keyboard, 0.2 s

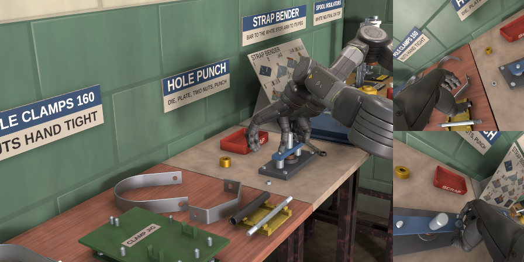R 300 546 1439, 0 100 0, -42 0 91, 13, tips 18 27 106, 18 66 107, 7 43 73, -10 41 64, -22 40 58. L 170 453 1168, 0 100 0, 93 0 -38, 46, tips 15 -16 125, 21 -77 126, 4 -78 125, -13 -78 122, -27 -80 109. Base. Camera 606, -1 33 95, 100 4 0

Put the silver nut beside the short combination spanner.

R> d1 s1 e23 x1 thumb 0 2 0 index 0 -1 0 middle 0 0 1 ring 0 0 1 L> x1
